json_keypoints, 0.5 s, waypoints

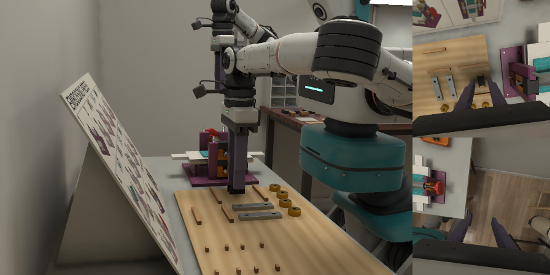R 313 -325 993, -1 0 -100, 1 -100 0, 60. L 373 125 838, 0 0 -100, 1 -100 0, 38. Base. Camera 602 976 1122, -18 -96 -21, -98 18 2
{"right": {"points": [313.6, -325.0, 1112.6, 312.6, -284.7, 992.6, 313.4, -365.1, 992.5]}, "left": {"points": [373.2, 125.3, 957.6, 373.3, 96.5, 837.7, 372.7, 154.0, 837.6]}, "base": [0.0, 0.0, 0.000]}

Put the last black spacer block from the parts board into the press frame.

{"right": {"points": [313.3, -325.2, 1112.6, 312.6, -284.7, 992.7, 313.3, -365.2, 992.5]}, "left": {"points": [373.2, 125.0, 945.3, 373.0, 114.9, 825.3, 372.9, 134.9, 825.3]}, "base": [0.1, 0.0, 0.000]}
